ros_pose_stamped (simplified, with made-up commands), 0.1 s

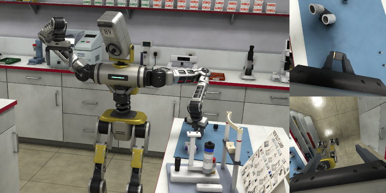R 301 -269 483, 0 0 -100, 0 -100 0, 110. L 63 485 85, -43 18 -88, 42 91 -2, 26. Base. Camera 2003 475 846, -95 -16 -28, -18 98 4
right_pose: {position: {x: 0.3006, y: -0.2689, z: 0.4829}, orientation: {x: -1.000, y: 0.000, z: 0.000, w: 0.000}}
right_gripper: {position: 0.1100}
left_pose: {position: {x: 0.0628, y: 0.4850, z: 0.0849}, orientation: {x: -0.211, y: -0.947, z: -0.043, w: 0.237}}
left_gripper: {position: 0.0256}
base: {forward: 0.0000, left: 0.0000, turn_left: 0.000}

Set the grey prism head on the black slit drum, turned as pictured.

right_pose: {position: {x: 0.3008, y: -0.2689, z: 0.4828}, orientation: {x: -1.000, y: 0.000, z: 0.000, w: 0.001}}
left_pose: {position: {x: 0.1108, y: 0.4900, z: 0.1079}, orientation: {x: -0.285, y: -0.933, z: -0.050, w: 0.214}}
left_gripper: {position: 0.0000}
base: {forward: 0.0001, left: 0.0000, turn_left: 0.000}
